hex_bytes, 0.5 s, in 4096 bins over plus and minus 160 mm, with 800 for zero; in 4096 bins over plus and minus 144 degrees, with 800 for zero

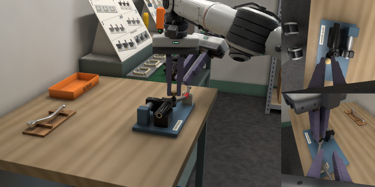R 133 353 1077, -58 67 -47, -63 0 78, 26. L 98 364 1000, 0 100 0, -100 0 6, 16. Base. Camera 455, 0 35 94, 100 0 0

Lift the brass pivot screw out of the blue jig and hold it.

800800800800800800CB47FA7FB7CD8008007EEEEE800800800
